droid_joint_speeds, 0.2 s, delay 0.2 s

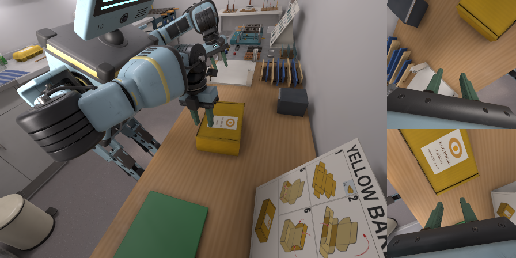R joints 138 35 -95 107 99 -88 -11, 495 -133 161, 14 0 -99, 98 -13 14, 40. L joints 143 53 -95 123 92 -96 7, 463 252 186, 28 14 -95, -83 -46 -31, 40. Torso joints 380. Base. Camera 645 -554 533, -31 68 -67, 94 33 -9

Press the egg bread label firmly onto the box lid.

[0.11, 0.59, 0.01, 0.22, -0.22, -0.20, 0.10, 0.64, 0.00, 0.01, 0.00, 0.00, 0.00, 0.00, -0.01, 0.64, 0.000, 0.000, 0.000, 0.00]
